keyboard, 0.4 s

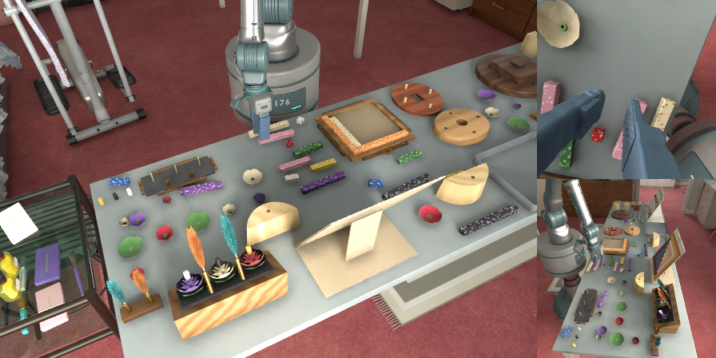R -65 786 945, 0 100 -1, -38 1 92, 27. Base. Camera 860, -3 73 69, 100 5 0

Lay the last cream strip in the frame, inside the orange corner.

> a7 r3 w6 B -58 26 -0.1
